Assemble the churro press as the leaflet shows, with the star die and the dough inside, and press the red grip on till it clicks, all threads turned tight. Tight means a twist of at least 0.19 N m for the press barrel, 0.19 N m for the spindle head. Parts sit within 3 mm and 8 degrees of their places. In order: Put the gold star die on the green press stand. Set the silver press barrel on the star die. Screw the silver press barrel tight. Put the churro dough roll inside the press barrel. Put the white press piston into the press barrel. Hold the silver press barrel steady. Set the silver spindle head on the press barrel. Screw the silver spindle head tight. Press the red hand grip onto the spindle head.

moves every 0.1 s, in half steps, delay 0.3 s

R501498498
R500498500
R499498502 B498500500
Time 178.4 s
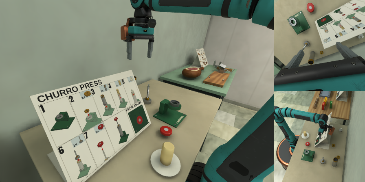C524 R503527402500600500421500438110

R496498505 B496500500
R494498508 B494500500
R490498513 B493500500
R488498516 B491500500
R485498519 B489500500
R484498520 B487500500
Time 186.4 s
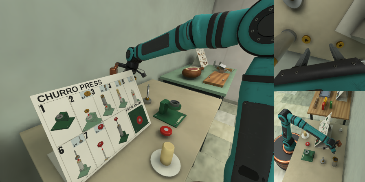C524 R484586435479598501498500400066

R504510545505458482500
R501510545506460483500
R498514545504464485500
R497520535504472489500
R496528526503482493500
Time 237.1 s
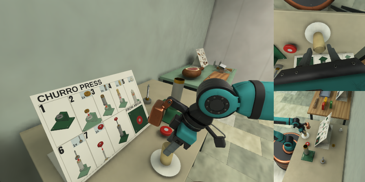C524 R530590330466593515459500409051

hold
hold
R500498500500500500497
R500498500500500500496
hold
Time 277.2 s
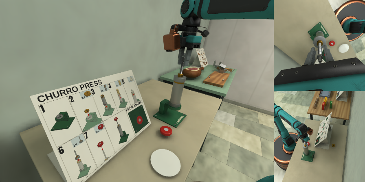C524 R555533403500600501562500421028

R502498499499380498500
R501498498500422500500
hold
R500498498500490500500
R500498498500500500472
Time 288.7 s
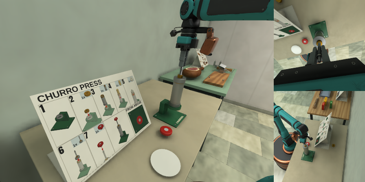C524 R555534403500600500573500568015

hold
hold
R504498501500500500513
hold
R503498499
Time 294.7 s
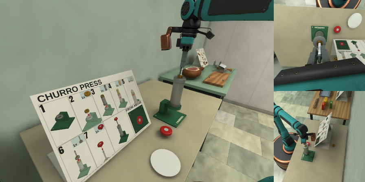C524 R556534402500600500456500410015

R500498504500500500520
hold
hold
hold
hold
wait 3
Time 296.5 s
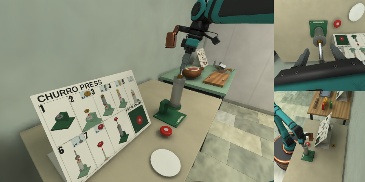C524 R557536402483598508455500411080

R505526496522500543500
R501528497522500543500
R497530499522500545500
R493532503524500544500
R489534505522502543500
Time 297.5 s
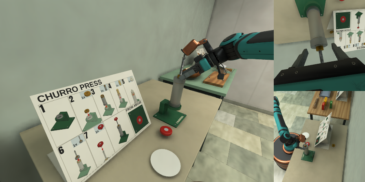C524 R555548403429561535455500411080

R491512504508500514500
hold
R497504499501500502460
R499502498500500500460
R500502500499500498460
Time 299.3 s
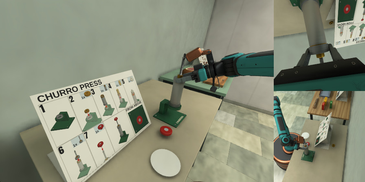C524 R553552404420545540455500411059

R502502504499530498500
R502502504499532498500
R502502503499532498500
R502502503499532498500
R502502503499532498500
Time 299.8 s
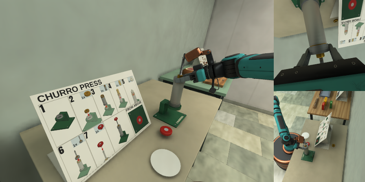C524 R553552404427545551443500418059

R502502503497530500500
R503502503497526500500
R501502501497520500500
R501502501497514500500
hold
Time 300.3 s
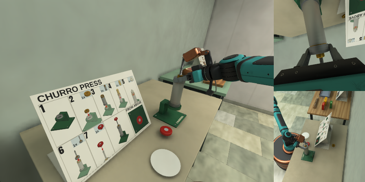C524 R553552404439544566427500432059

hold
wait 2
R501500501499506499500
R501500501499510499500
R501502501497516497500
R501502501496518499500
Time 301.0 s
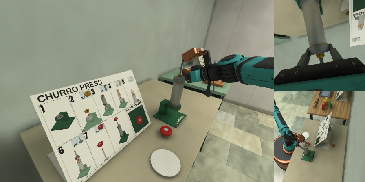C524 R553552405445544571421500438059

R502500501497516500500
R502500501498512499500
R502500501498508499500
hold
hold
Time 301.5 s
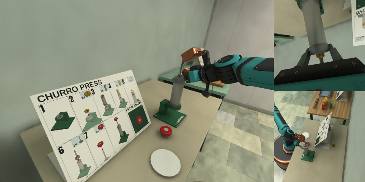C524 R554552405451544575416500445059

hold
R502502501497506498500
R502502501497510498500
R502502501497516498500
R502502501497518498500
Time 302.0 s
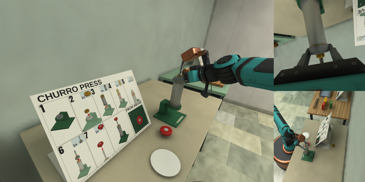C524 R554552405453544576415500447059

R502500501497516500500
R502500501498514499500
hold
hold
hold
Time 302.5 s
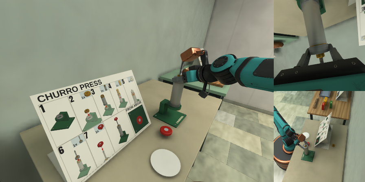C524 R554552405459545580411500454059

hold
hold
R501500503498504499521
hold
hold
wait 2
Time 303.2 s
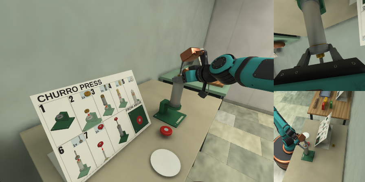C524 R554552405461545580410500456059

hold
R501500503
hold
R504496493498500499500
R512488479
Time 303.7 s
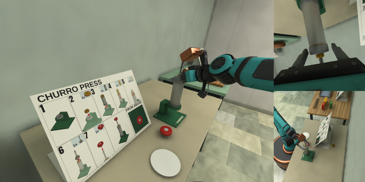C524 R554552405461545581410500457080

R519478463
R525470450
R529462438497496498500
R529452427491490495500
R529444411484484491500
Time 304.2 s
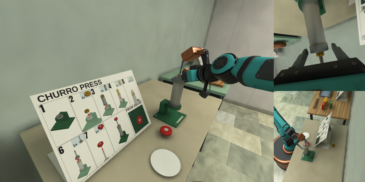C524 R556550401462545580410500457080

R527440395479478488500
R521450390476476485503
R510470396477476487500
R500498411478478486500
R489526426480478487500
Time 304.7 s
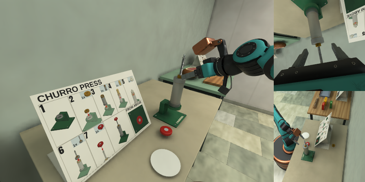C524 R561540384457554573414500449081

R480556439479476485500
R470586452476472482500
R463606466474470478500
R459618476475468475500
R458624487476466474500
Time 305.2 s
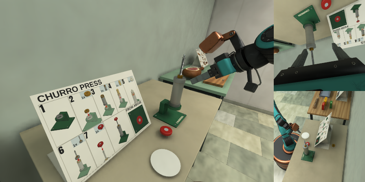C524 R561541368453566559422501437083

R455628494477466473500
R456632502478466474500
R455634505479468473500
R458630508482472476500
R460622512487476478500
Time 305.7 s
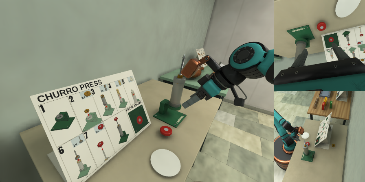C524 R552567363456583534440501420083

R467602511491482484500
R474578511
R483550506
R491526504
hold
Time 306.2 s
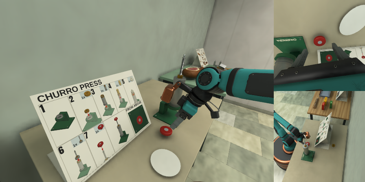C524 R543592365466592518455501411083

R500500500500500500500
hold
R500498500
hold
hold
hold
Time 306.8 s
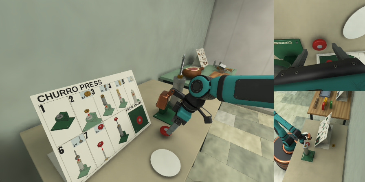C524 R542597365467593517456500410083

hold
R501500502
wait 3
R496510502
R491524504
R487538506
R484542509
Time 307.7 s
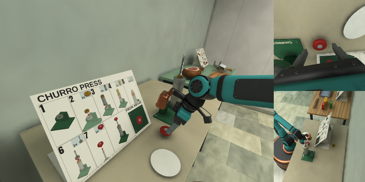C524 R542597366466593517456500410083

R486538508
R490530507
R495520502
hold
hold
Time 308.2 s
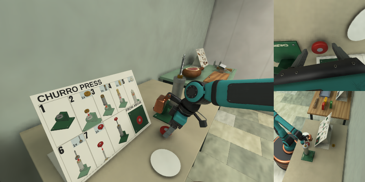C524 R539604367467593517456500410083

hold
R500498500500500500460
R500498500500500500460
R500498500500500500460
hold
R500498500500500500460
R500498500500500500460
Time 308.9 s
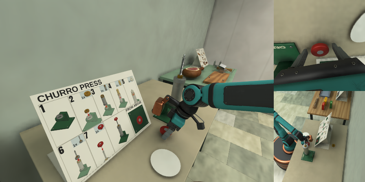C524 R539606368467593517456500410083

R500498500500500500490
R501498497500500500490
R501498497500500500490
hold
R500500500
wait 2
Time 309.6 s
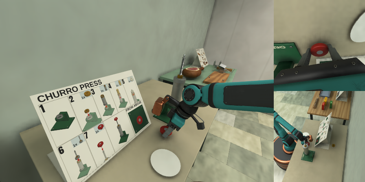C524 R539606367467593517456500410056

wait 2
R500480500
R500458500
R501430502500504500500
R503408501500508500500
R502388504500516500500
R504372505500520500500
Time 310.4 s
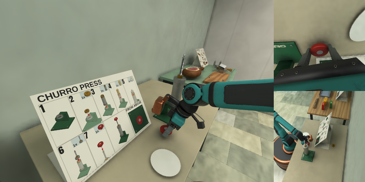C524 R538603368467593517456500410056

R504362509500524500500
R507360512500528500500
R507358517500530500500
R510360520500532500500
R512360524500532500500
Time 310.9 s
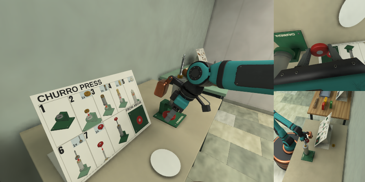C524 R539579369469593521445500416056

R514362527500532500500
R516362531500534500500
R517364536500534500500
R522366544500534500500
R524370551500532500500
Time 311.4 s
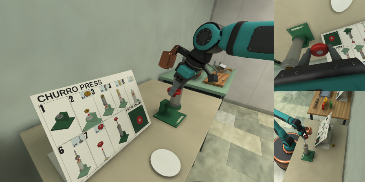C524 R541550373474593527428500431056

R528374558500532500500
R532380565501530498500
R537390575501528498500
R541404583501526498500
R540430584500522500500
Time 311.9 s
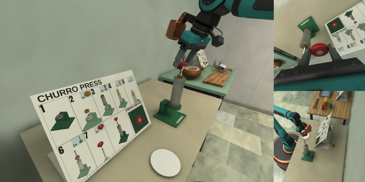C524 R546524383481593532414499450056

R536458579500516500500
R529490560501512498500
R521514542501508498500
R513530521
R506536507
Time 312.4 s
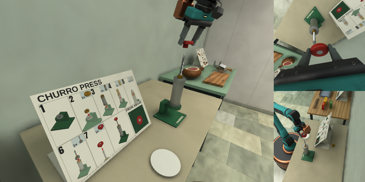C524 R553508399486593534407499464056

R502528501
hold
hold
hold
hold
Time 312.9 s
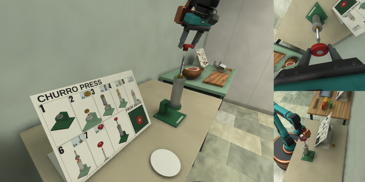C524 R555514403488593535406500467056

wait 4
R501496496
hold
hold
R501506496
R501516496
R501522496
R501522496
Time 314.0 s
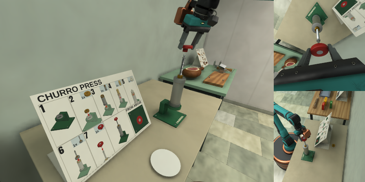C524 R555514403488593535406500467056

R503516497
hold
hold
R501498498
hold
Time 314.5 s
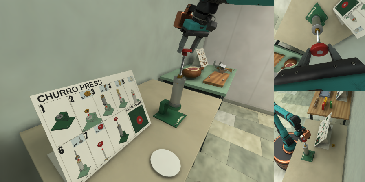C524 R555518402488593535406500466056

hold
R501504498
R501512498
R501520498
R501522498
R501524498
R501530498
R501530498
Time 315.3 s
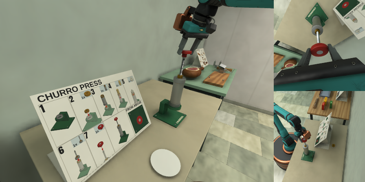C524 R555520402488593535406500467056

hold
hold
hold
hold
R500516500
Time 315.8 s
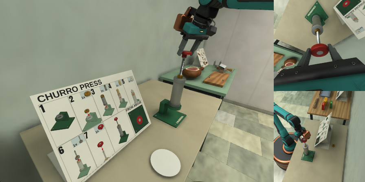C524 R555521402487592537406500466056

R500508500
R500498500
R501492498
R501490498
hold
hold
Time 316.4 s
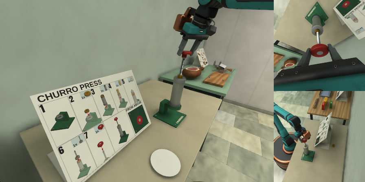C524 R555521402487593536406500466056

hold
R501490498502502501529
hold
hold
R501498498500500500500
R502488494
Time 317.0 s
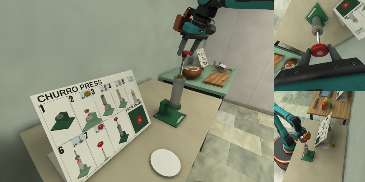C524 R555520402488593535406500466064

R505468487
R509442478
R512418468
R513416466
R512426470
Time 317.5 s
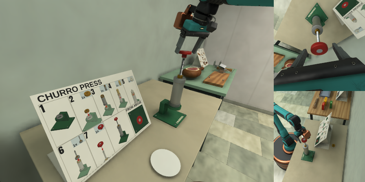C524 R555517402488593535406500467085

R509448478
hold
hold
R501496498
hold
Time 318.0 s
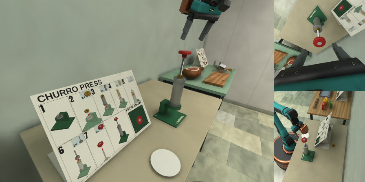C524 R557503396488593535406500467085

hold
hold
hold
hold
hold
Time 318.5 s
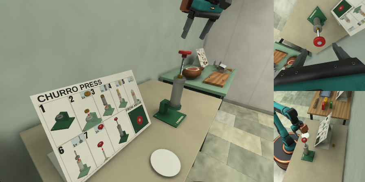C524 R557502396488593535406500467085

hold
hold
hold
